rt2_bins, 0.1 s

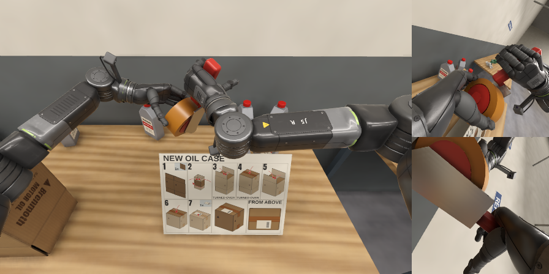R 553 -8 1259, 95 -30 8, 27 93 24, 44, tips 14 -26 117, 19 32 111, 5 35 98, -10 33 103, -20 37 101. L 509 71 1163, -59 -70 -40, -76 65 -3, 96, tips 14 10 123, 20 -107 124, 4 -105 126, -13 -102 122, -28 -98 106. Base. Head 0 43. Camera 77 1 1479, 72 0 -69, 0 -100 0

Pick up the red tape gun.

0 128 128 128 128 128 128 139 128 127 126 128 128 127 128 127 124 129 127 126 129 126 126 128 128 128 128 128 128 27 127 129 128 128 128 128 128 129 127 128 129 129 128 128 128 128 128 128 128 128
